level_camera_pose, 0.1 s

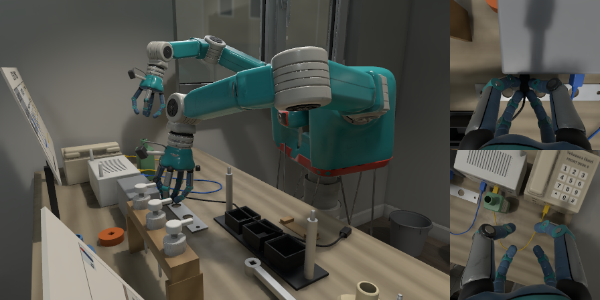R -271 153 1046, -22 94 -26, -12 24 96, 45, tips 0 -29 123, 29 0 124, 0 29 123, -29 0 123. L -132 304 681, -18 98 -10, -96 -15 25, 16, tips 0 16 123, 19 0 123, 0 -13 122, -11 0 122. Base. Camera 351, 0 27 96, 100 1 0
R432538512478594474488524596045t500500500i500500500m500500500r500500500 L467576420482598490404485525016t500500500i500500500m500500500r500500500 B500500500

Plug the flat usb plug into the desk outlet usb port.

Rr499500500 L467576420481598489404485525001t500493497i488500495m500508496r509500495
